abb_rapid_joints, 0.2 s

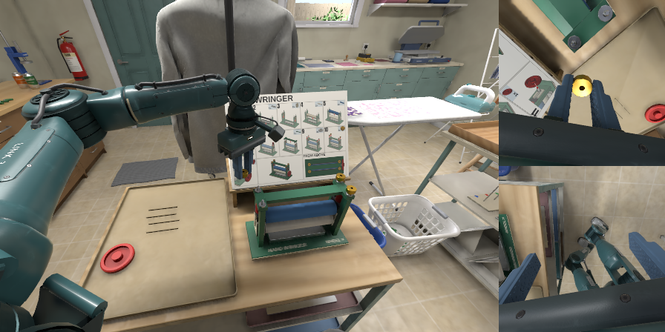R joints 123 71 -94 121 -66 108 -83, 337 -300 347, 0 0 -100, -69 -72 0, 110. L joints 97 42 -89 96 96 -95 120, 482 194 245, 0 1 -100, -92 40 0, 22. Torso joints 418. Base. Head 21 36. Camera 111 32 561, 75 29 -59, 36 -93 0
T_ROB_R: MoveAbsJ [122.9,70.9,-93.9,120.6,-66.2,107.6,-83.1], vmax, fine, tool0;
T_ROB_R: g_MoveTo 110.0;
T_ROB_L: MoveAbsJ [97.5,42.4,-89.5,96.1,96.0,-95.2,120.3], vmax, fine, tool0;
T_ROB_L: g_MoveTo 22.4;
Set_torso [418.3];
Set_base [0.0,0.0,0.0];
Set_head [21.4,36.5];

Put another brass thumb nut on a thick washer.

T_ROB_R: MoveAbsJ [122.9,70.9,-93.9,120.7,-66.2,107.5,-83.0], vmax, fine, tool0;
T_ROB_L: MoveAbsJ [97.8,37.2,-88.9,94.0,96.5,-95.6,132.0], vmax, fine, tool0;
T_ROB_L: g_MoveTo 1.0;
Set_base [0.0,-0.1,0.0];
